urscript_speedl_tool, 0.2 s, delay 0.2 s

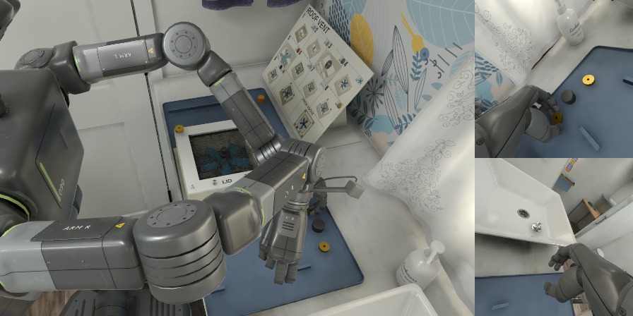R 109 679 339, 0 100 0, -27 0 -96, 32, tips 15 23 124, 24 70 126, 6 70 125, -10 40 66, -21 39 59. L 197 803 559, 0 100 0, -100 0 1, 20, tips 15 -25 124, 23 -62 125, 6 -59 126, -10 -40 66, -22 -39 60. Base. Camera 822, 1 74 68, 100 -2 0

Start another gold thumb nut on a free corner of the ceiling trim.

speedl(in_tool([0.000, 0.000, 0.000, 0.00, 0.00, 0.00]), a=5) # right
rq_move(170) # right
set_thumb([0.000, 0.000, 0.000]) # right
set_index([0.000, 0.000, 0.000]) # right
set_middle([0.000, 0.000, 0.000]) # right
set_ring([0.000, 0.000, 0.000]) # right
set_little([0.000, 0.000, 0.000]) # right
speedl(in_tool([-0.020, 0.010, -0.086, 0.00, 0.00, 0.00]), a=5) # left
rq_move(247) # left
set_thumb([-0.001, 0.005, 0.001]) # left
set_index([0.000, 0.000, 0.000]) # left
set_middle([0.000, 0.009, -0.001]) # left
set_ring([0.000, 0.000, -0.008]) # left
set_little([0.001, 0.000, -0.007]) # left
set_base([0.000, 0.000, 0.00])
